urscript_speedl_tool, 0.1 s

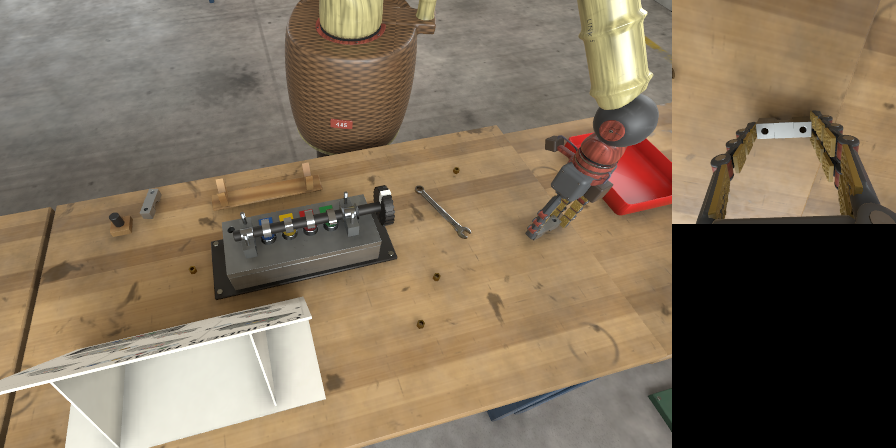R 452 676 481, 0 100 0, 87 0 49, 71. Base. Camera 705, -1 82 58, 100 1 0

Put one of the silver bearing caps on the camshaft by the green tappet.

speedl(in_tool([0.013, -0.032, -0.136, 0.01, -0.04, 0.33]), a=5)
rq_move(143)
set_base([0.000, 0.000, 0.00])
